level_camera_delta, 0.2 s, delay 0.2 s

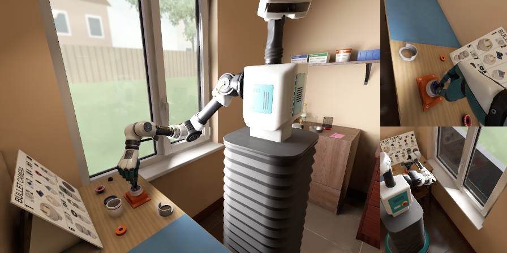R -260 435 680, -1 100 0, -9 0 -100, 3, tips 16 34 124, 16 59 125, 6 45 63, -10 43 56, -22 42 51. Base. Camera 520, -1 28 96, 100 5 0

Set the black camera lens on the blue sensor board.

R500501501500543500497t502514495i502488496m500500500r500500500l500500500 B500500500
